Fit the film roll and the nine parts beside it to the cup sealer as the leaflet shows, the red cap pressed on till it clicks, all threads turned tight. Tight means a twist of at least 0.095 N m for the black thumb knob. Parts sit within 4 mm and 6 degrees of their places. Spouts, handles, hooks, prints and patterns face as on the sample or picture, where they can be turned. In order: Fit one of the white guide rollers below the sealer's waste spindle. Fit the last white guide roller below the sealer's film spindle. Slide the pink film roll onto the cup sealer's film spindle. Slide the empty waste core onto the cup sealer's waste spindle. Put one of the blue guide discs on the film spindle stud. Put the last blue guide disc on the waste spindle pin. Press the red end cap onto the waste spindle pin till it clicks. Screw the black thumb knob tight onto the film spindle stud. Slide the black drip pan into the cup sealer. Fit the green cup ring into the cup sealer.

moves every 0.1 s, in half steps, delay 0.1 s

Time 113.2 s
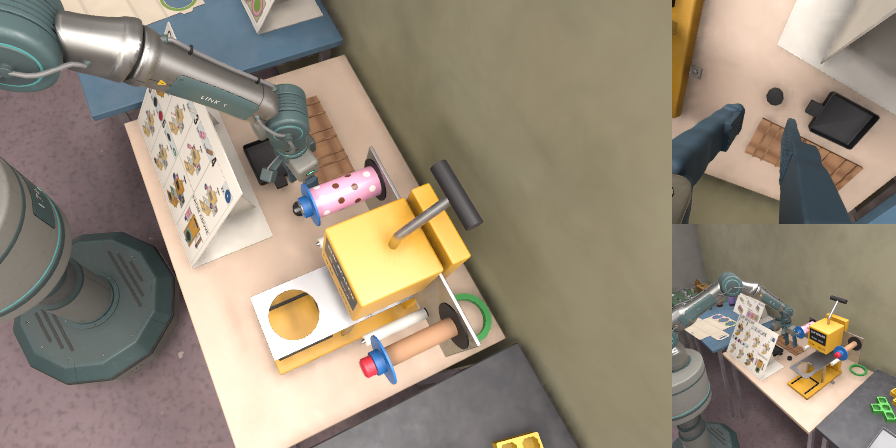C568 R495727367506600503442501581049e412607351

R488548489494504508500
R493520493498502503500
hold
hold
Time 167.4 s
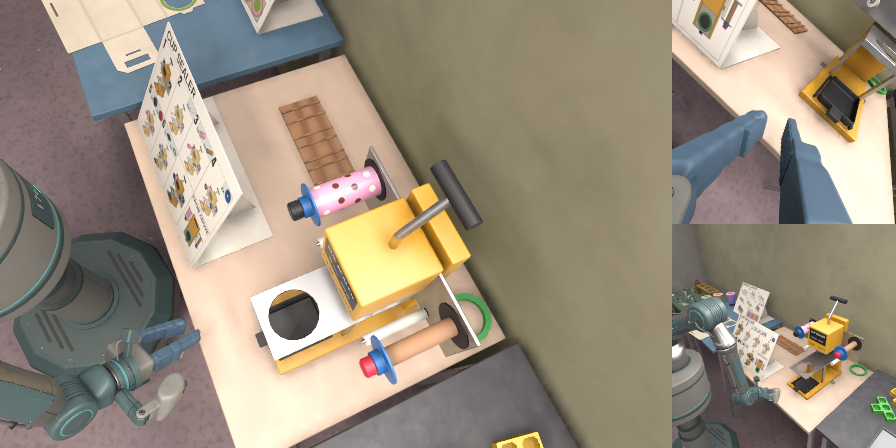C568 R445739285559561553577477440023e387610272

R448500510490472495500
R466500505493482496500
R482500504496490499500
hold
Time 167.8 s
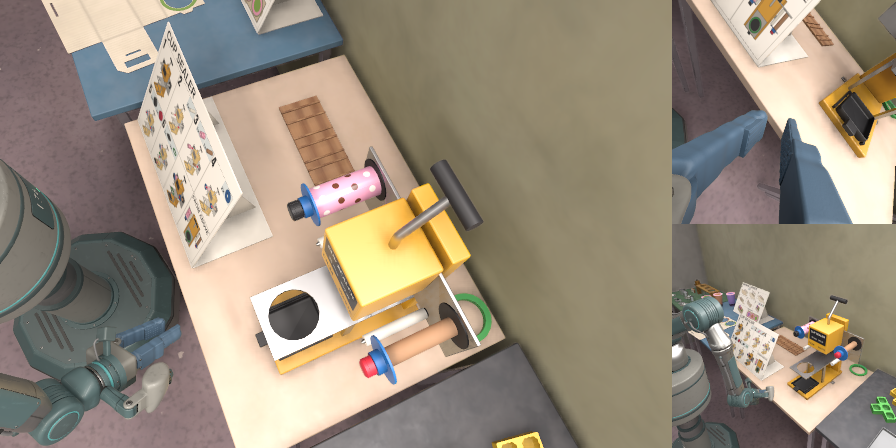C568 R436739286552563558584471455023e384608270

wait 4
R500498500
hold
hold
hold
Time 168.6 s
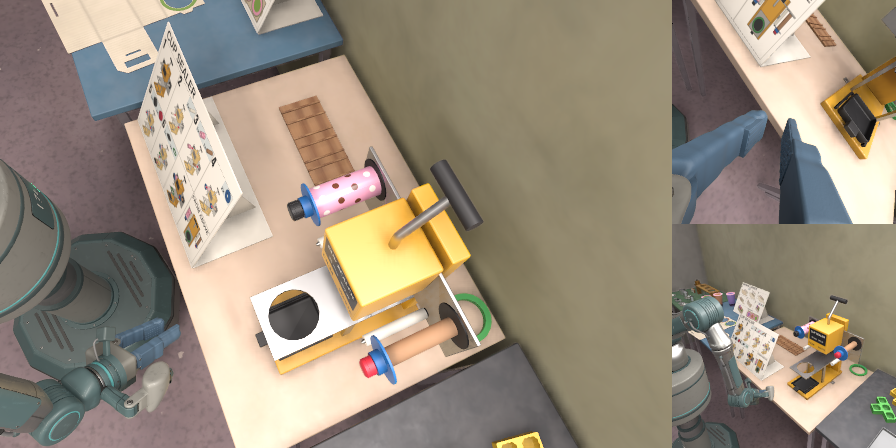C568 R436739286551563558585471456023e384608270

R498496500
R498488500e500494498
R498476500e500482498
R498464500e502470498
R498456502e502462498
R498448502e500454500
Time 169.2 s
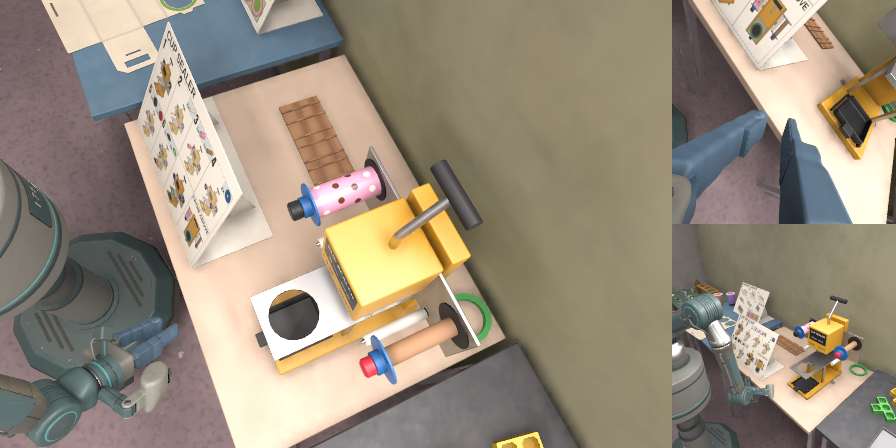C568 R436736286551563558585471456023e384605270

R498442500e496448503
R496446501e498452500
R496448501e500454498
R498452502e502458498
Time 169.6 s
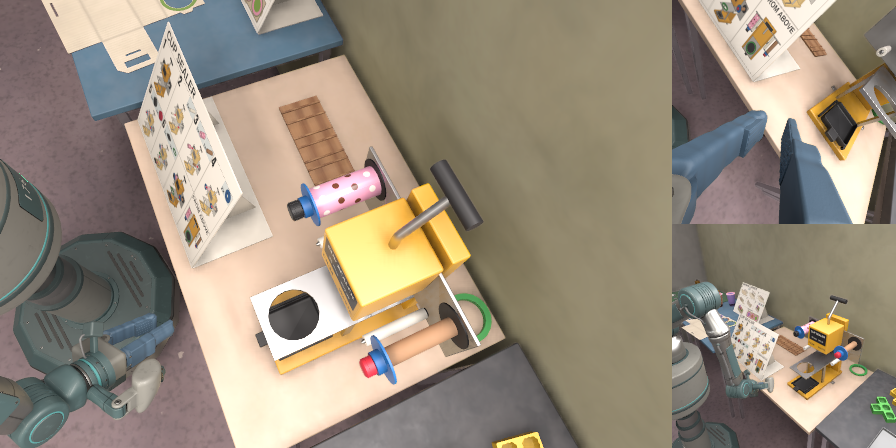C568 R436725286551563558585471456023e383594271

R498452500e500458498
R498456500e502460498
R498454500e502458498
R498452500e502456498
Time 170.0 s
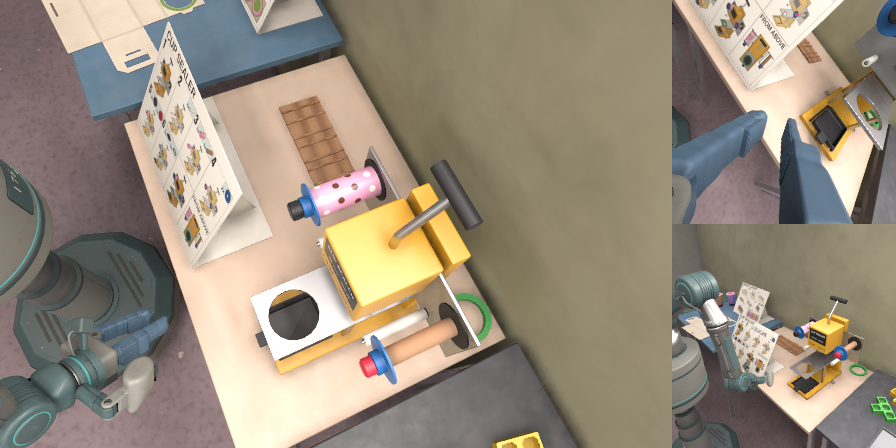C568 R436716286551563558585471456023e383585271

R498450502e500456498
R496450501e500456500
R496454503e500460498
R498454500e500460498
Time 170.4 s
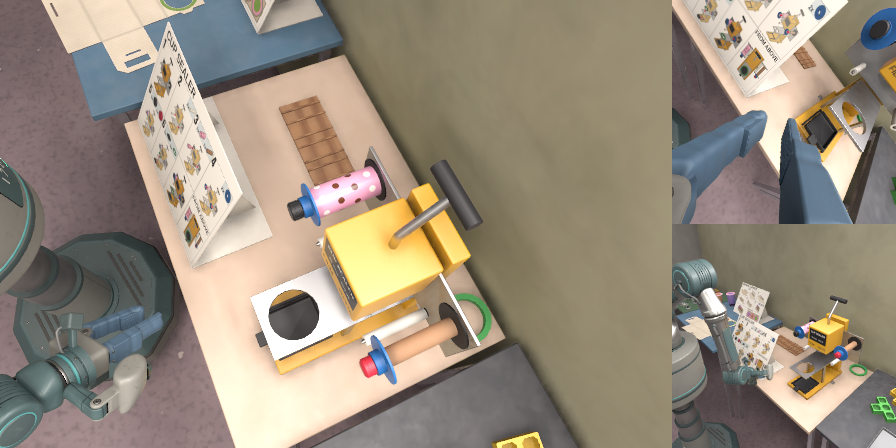C568 R436707286551563558585471456023e383576271

R498456500e502460498
R498452500e502458498
R498450500e500456498
R498452500e500458498
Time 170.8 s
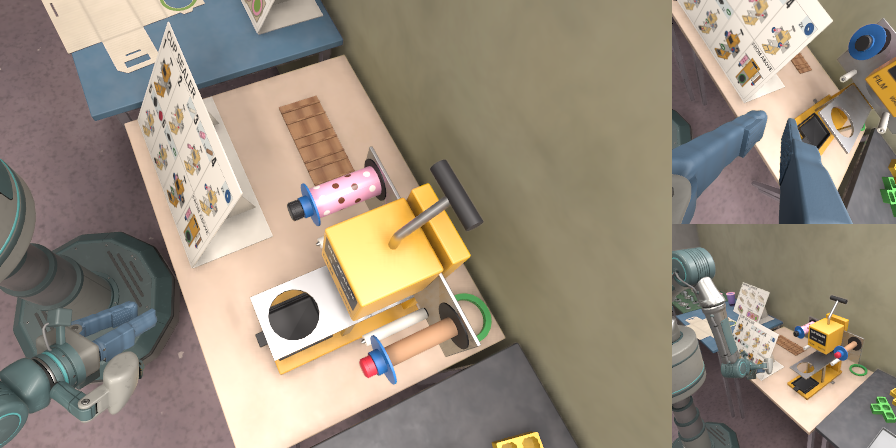C568 R436698286551563558585471456023e383567271

R498454502e502460498
R496456503e501460496
R496462501e503466495
R496472501e503476493
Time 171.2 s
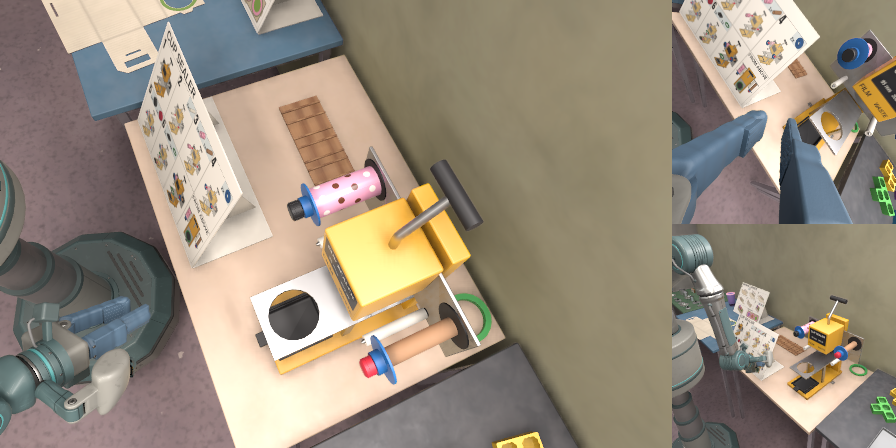C568 R436689286551563558585471456023e383558271

R498484500
hold
hold
hold
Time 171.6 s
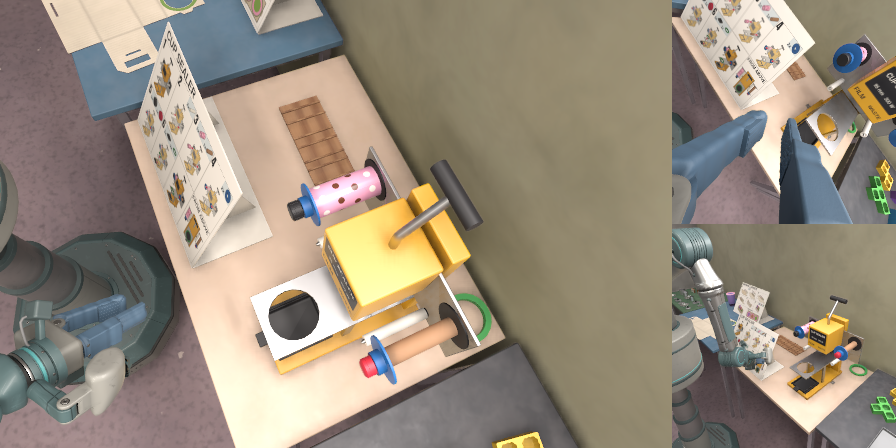C568 R436686286551563558585471456023e384555270

hold
hold
hold
B502496500
B505489500
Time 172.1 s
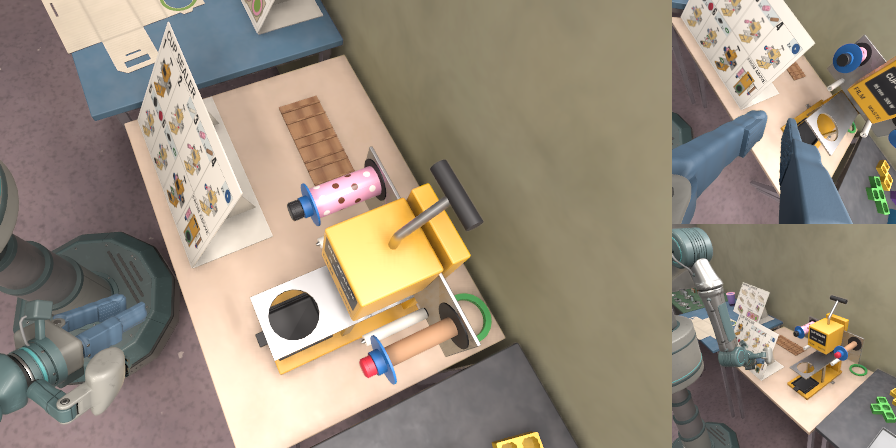C568 R436686286551563558585471456023e384554270

B509479500
B513471500
B516463500
B520456500
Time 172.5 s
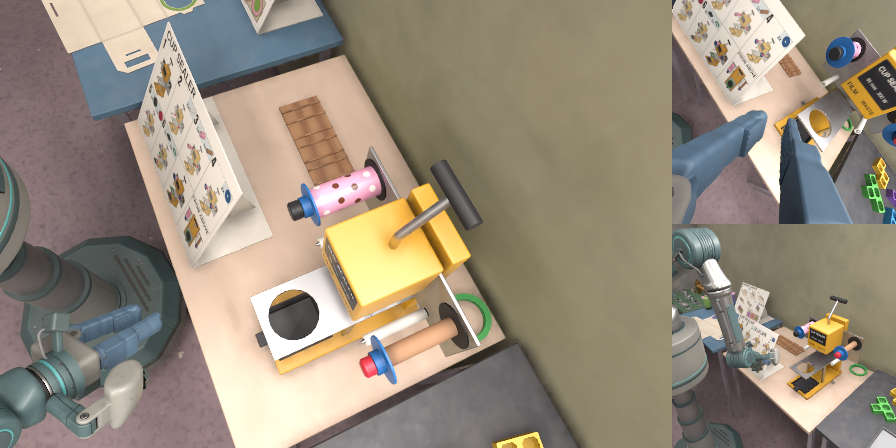C568 R444686281551563558585471456023e390555266

B522449500
B525443500
B527438500
B529435500
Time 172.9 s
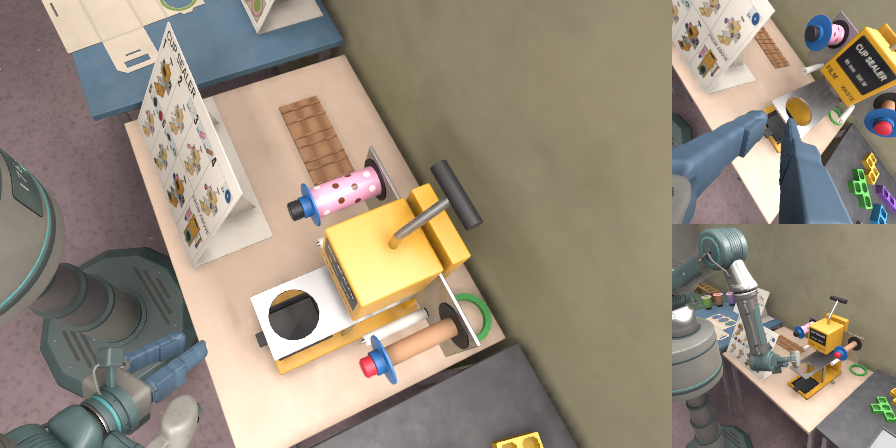C568 R464685270551563558585471456023e409555256

R498496502 B530433500
B531431500
B531431500
B530432499
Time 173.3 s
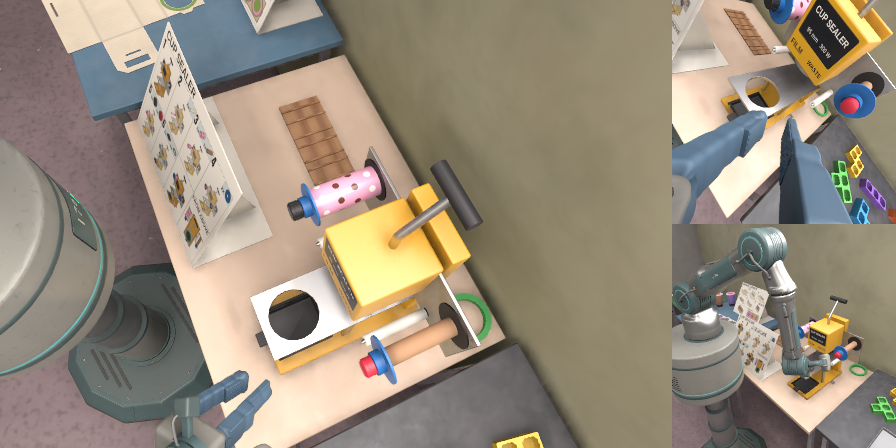C568 R490685256551563558585471456023e434554241

B529434499
B527437500
B526442500
B523447500
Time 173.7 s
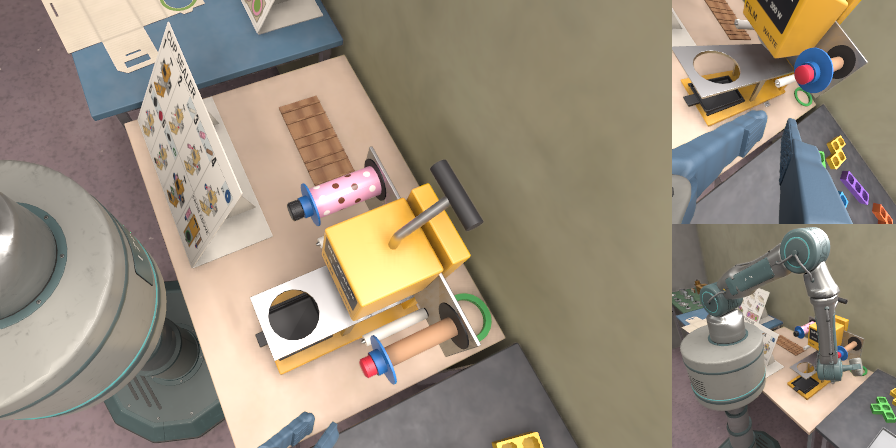C568 R515685241551563558585471456023e459554227

B521454500
B517461500
B514469500
B510476500
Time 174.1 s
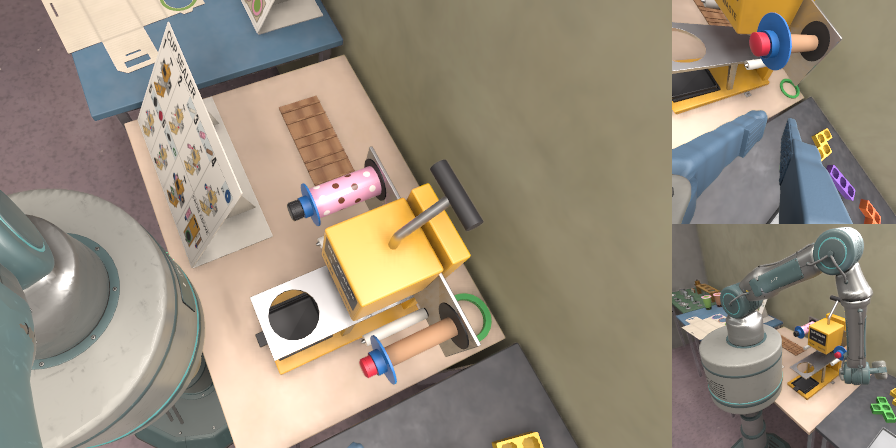C568 R532685232551563558585471456023e477554217

B507485500
hold
hold
hold
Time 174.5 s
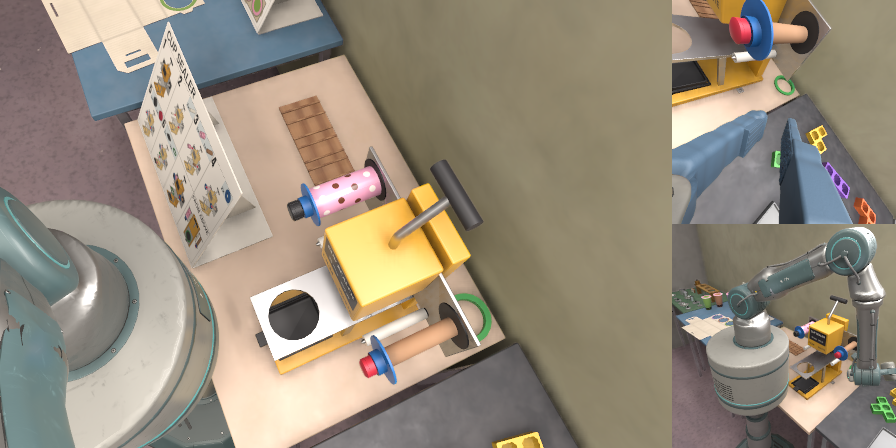C568 R537685229551563558585471456023e484554213

hold
hold
hold
hold
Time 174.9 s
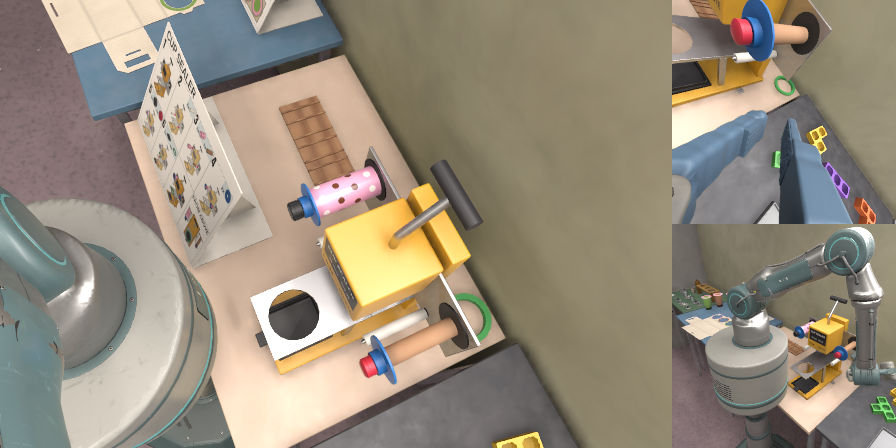C568 R536685229551563558585471456023e484554213

R498498502
R503502506498496498500
R510506511497490496500
R521514521495480493500
R532520530493472489500
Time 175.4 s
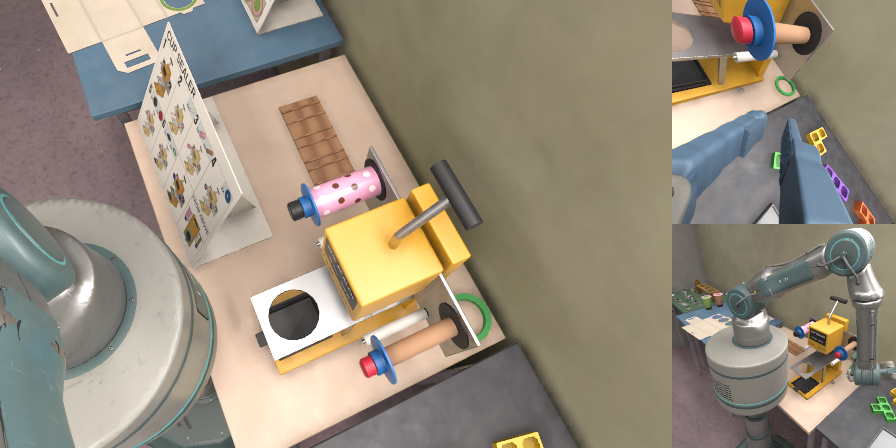C568 R537686230550563559586470459023e485555213

R537526538489466489500
R538528536488466488500
R539528538489466487500
R538528537490466486500
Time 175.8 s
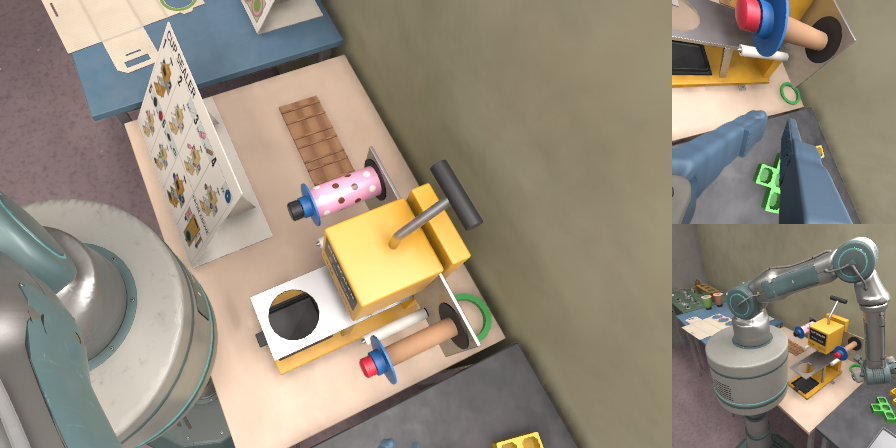C568 R544691235543564564590463477023e493561217

R538528538489466487500
R536528537490466486500
R537528537488464487500
R538528537489466486500
